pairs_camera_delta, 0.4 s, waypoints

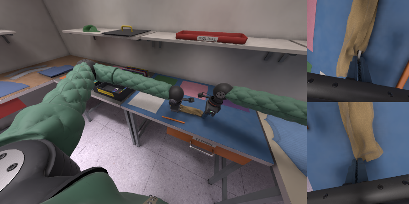R 328 94 667, -13 71 70, 41 -60 69, 2. L 168 44 713, 26 41 88, -32 89 -32, 5. Base. Camera 1286, 0 -76 -65

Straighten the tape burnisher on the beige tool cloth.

R: position x=+1 y=+0 z=+0 rotation rx=-0.2 ry=+0.1 rz=-0.2 grip=+15 | L: position x=+3 y=+0 z=+0 rotation rx=+0.4 ry=-0.3 rz=+0.4 grip=+15 | base forward=+0 left=+0 turn_left=+0.0
